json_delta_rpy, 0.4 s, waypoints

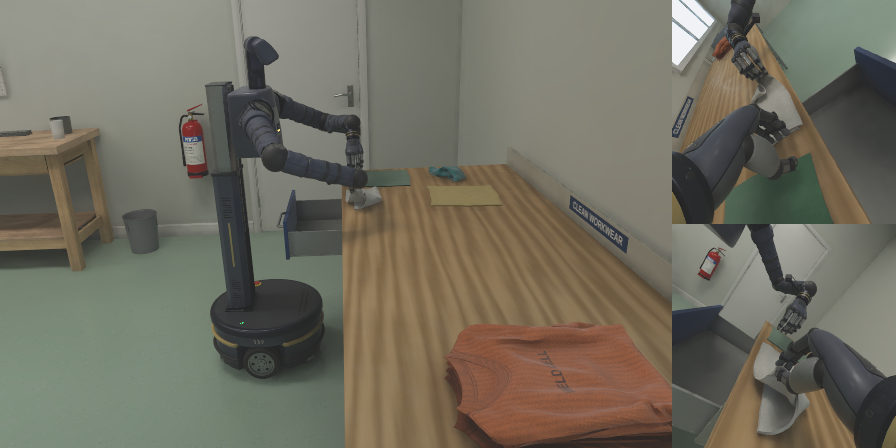R 432 -224 871, -4 58 -81, -5 81 58, 0, tips 16 42 122, 21 57 126, 4 57 125, -13 51 122, -28 53 109. L 424 47 880, 0 -3 -100, -4 100 -3, 35, tips 15 -22 124, 21 -72 125, 4 -72 126, -13 -73 122, -28 -75 109. Base. Camera 479 -2319 1490, -5 94 -34, 100 4 -4

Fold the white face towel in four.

{"right": {"position": {"x": 1.5, "y": -27.6, "z": -25.2}, "rotation": {"roll": 0.9, "pitch": 0.3, "yaw": 0.0}, "thumb": {"thumb_x": 1.1, "thumb_y": 10.7, "thumb_z": -4.8}, "index": {"index_x": -0.6, "index_y": -10.1, "index_z": -3.7}, "middle": {"middle_x": 0.2, "middle_y": -3.8, "middle_z": -1.7}, "ring": {"ring_x": 0.1, "ring_y": 0.4, "ring_z": -0.2}, "little": {"little_x": 0.0, "little_y": -0.1, "little_z": 0.0}}, "left": {"position": {"x": -6.1, "y": -46.4, "z": -9.7}, "rotation": {"roll": 0.6, "pitch": -0.2, "yaw": -0.5}, "thumb": {"thumb_x": 0.1, "thumb_y": -0.3, "thumb_z": 0.0}, "index": {"index_x": 0.0, "index_y": 0.4, "index_z": 0.0}, "middle": {"middle_x": 0.0, "middle_y": 0.4, "middle_z": 0.0}, "ring": {"ring_x": 0.0, "ring_y": -0.1, "ring_z": 0.0}, "little": {"little_x": -0.1, "little_y": -0.2, "little_z": 0.0}}}
